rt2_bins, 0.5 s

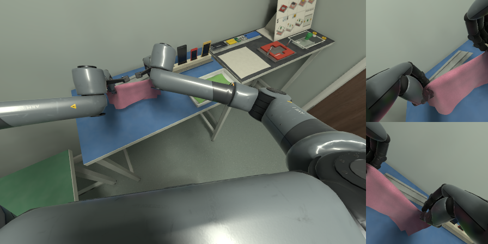R 630 65 152, 16 6 -98, 92 34 17, 0, tips 21 38 124, 24 54 123, 6 49 119, -13 57 121. L 568 236 153, 16 6 -98, -93 -33 -17, 0, tips 21 -39 123, 24 -55 123, 6 -49 120, -13 -57 121. Base. Camera 117 -8 592, 50 -7 -86, -13 -99 0

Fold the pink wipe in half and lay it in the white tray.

0 154 32 130 135 112 128 255 128 128 128 128 128 128 128 128 128 128 128 128 153 32 131 132 114 129 255 128 128 128 128 128 128 128 128 128 128 128 128 128 128 128
